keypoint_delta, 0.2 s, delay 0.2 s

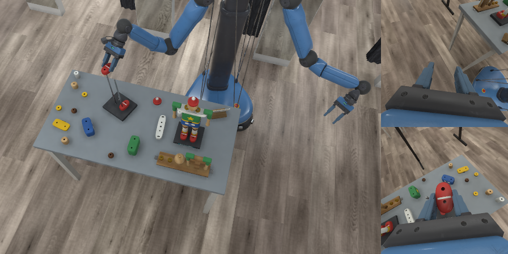R -358 1284 976, -42 70 -59, -81 1 58, 38. L 852 1442 796, -55 69 -46, -64 0 77, 51. Base. Camera 1637, 5 89 45, 100 -5 0

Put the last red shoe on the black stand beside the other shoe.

R500510500470501521530500478 L500500500 B500500500
